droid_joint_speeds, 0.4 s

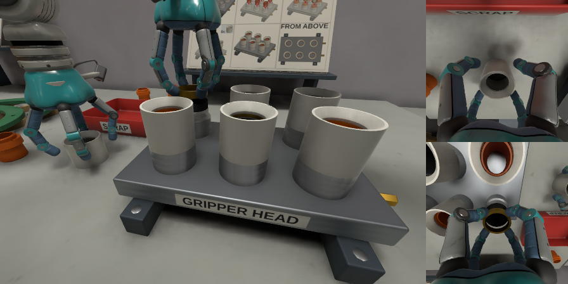R joints 99 8 -72 69 93 -91 38, 428 93 139, 0 1 -100, 74 68 1, 43, tips 0 -28 122, 28 0 123, 0 28 123, -28 0 123. L joints 68 74 -74 121 -96 78 16, 389 295 40, 0 0 -100, 68 -73 0, 75, tips 0 44 123, 44 0 123, 0 -45 123, -44 0 123. Torso joints 405. Base. Head 10 31. Camera 166 15 200, 84 14 -52, 17 -99 0

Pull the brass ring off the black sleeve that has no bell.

[0.02, 0.29, 0.11, 0.09, 0.07, -0.15, -0.16, 0.78, 0.000, 0.000, 0.000, 0.000, 0.000, 0.000, 0.000, 0.000, 0.000, 0.000, 0.000, 0.000, 0.22, 0.01, 0.14, 0.04, 0.26, 0.22, 0.05, 0.40, 0.000, 0.000, 0.000, 0.000, 0.000, 0.000, 0.000, 0.000, 0.000, 0.000, 0.000, 0.000, 0.000, 0.000, 0.000, 0.000, 0.00, 0.00]
